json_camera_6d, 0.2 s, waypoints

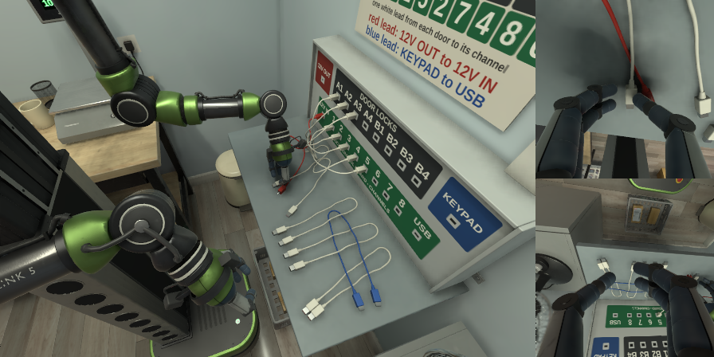R -43 197 478, 37 44 82, -49 -65 58, 23, tips 0 -21 145, 12 19 146, -12 20 147. L 37 -6 821, 0 64 77, 37 72 -59, 20, tips 0 19 145, 12 -18 146, -12 -18 146. Base. Camera 657, -5 -64 -76
{"right": {"position": [-0.043, 0.197, 0.478], "rotation": [-0.786, 0.617, 0.024, -0.494, -0.651, 0.577], "gripper": 0.023, "thumb": [0.000, -0.021, 0.145], "index": [0.012, 0.019, 0.146], "middle": [-0.012, 0.020, 0.147]}, "left": {"position": [0.037, -0.006, 0.821], "rotation": [0.930, -0.280, 0.237, 0.367, 0.718, -0.592], "gripper": 0.020, "thumb": [0.000, 0.019, 0.145], "index": [0.012, -0.018, 0.146], "middle": [-0.012, -0.018, 0.146]}, "base": [0.000, 0.000, 0.000]}

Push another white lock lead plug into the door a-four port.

{"right": {"position": [-0.043, 0.197, 0.478], "rotation": [-0.786, 0.618, 0.025, -0.494, -0.651, 0.577], "gripper": 0.023, "thumb": [0.000, -0.020, 0.146], "index": [0.012, 0.019, 0.146], "middle": [-0.012, 0.020, 0.147]}, "left": {"position": [0.040, 0.002, 0.825], "rotation": [0.931, -0.280, 0.236, 0.366, 0.718, -0.593], "gripper": 0.020, "thumb": [0.000, 0.019, 0.145], "index": [0.012, -0.018, 0.146], "middle": [-0.012, -0.019, 0.146]}, "base": [0.000, 0.000, 0.000]}
